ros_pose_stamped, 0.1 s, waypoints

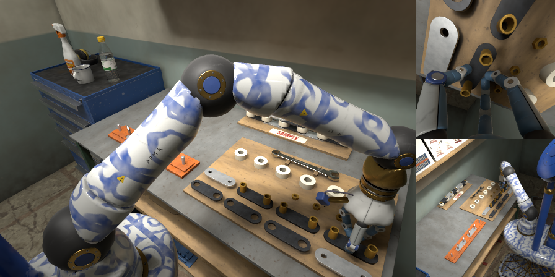R 457 -380 29, 0 -1 -100, 100 0 0, 18, tips 0 -37 147, 7 3 147, -7 3 148. Base. Camera 29 -342 542, 61 54 -58, 63 -78 -7
pose: {position: {x: 0.4573, y: -0.3804, z: 0.0291}, orientation: {x: 0.707, y: 0.707, z: -0.003, w: 0.003}}
gripper: {position: 0.0184}
thumb: {thumb_x: 0.0000, thumb_y: -0.0369, thumb_z: 0.1469}
index: {index_x: 0.0066, index_y: 0.0032, index_z: 0.1475}
middle: {middle_x: -0.0068, middle_y: 0.0030, middle_z: 0.1476}
base: {forward: 0.0000, left: 0.0000, turn_left: 0.000}

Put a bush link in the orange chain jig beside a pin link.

pose: {position: {x: 0.4579, y: -0.3804, z: 0.0290}, orientation: {x: 0.706, y: 0.708, z: 0.000, w: 0.004}}
gripper: {position: 0.0294}
thumb: {thumb_x: 0.0000, thumb_y: -0.0058, thumb_z: 0.1338}
index: {index_x: -0.0275, index_y: -0.0157, index_z: 0.1147}
middle: {middle_x: 0.0274, middle_y: -0.0157, middle_z: 0.1147}
base: {forward: -0.0002, left: -0.0003, turn_left: 0.000}
